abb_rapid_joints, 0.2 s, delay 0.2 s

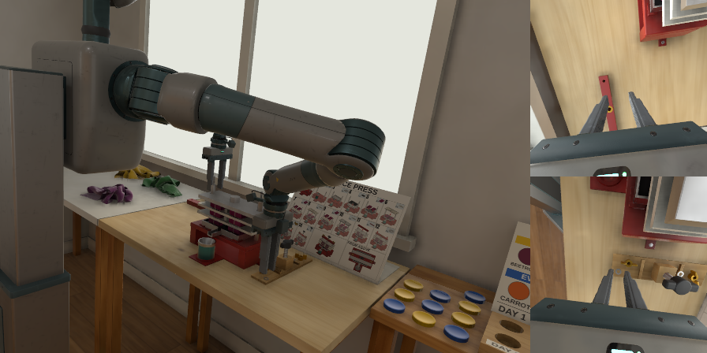R joints 77 69 -114 129 -119 66 -19, 392 -359 45, 0 0 -100, 100 -5 0, 25. L joints 85 28 -100 93 85 -78 -24, 628 122 138, 0 0 -100, -100 0 0, 48. Torso joints 855. Base. Camera -417 -927 542, 78 59 -22, 62 -77 11
T_ROB_R: MoveAbsJ [76.7,68.5,-113.6,129.3,-118.8,66.3,-19.1], vmax, fine, tool0;
T_ROB_R: g_MoveTo 24.6;
T_ROB_L: MoveAbsJ [85.0,27.9,-99.7,93.2,84.9,-78.1,-23.8], vmax, fine, tool0;
T_ROB_L: g_MoveTo 47.5;
Set_torso [854.8];
Set_base [0.0,0.0,0.0];

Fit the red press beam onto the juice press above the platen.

T_ROB_R: MoveAbsJ [76.6,68.5,-113.7,129.2,-118.9,66.2,-19.2], vmax, fine, tool0;
T_ROB_L: MoveAbsJ [79.4,31.1,-100.5,81.2,82.9,-72.7,-38.0], vmax, fine, tool0;
Set_torso [855.9];
